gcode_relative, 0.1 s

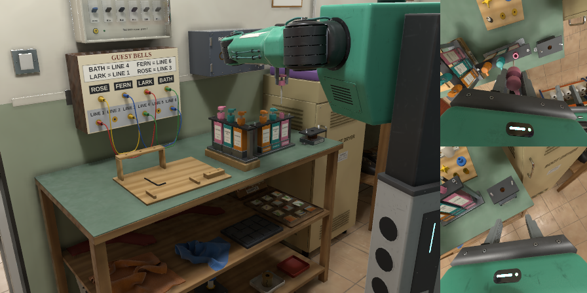R 546 -257 193, 54 -1 -84, -1 -100 1, 52. L 683 -38 306, 0 -1 -100, -21 -98 1, 31. Base. Camera -809 821 594, 88 -33 -32, -36 -93 -2

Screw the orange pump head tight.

T2 G91 G1 X0.1 Y-3.0 Z-7.9 A0.1 B0.1 C0.5 S0.4
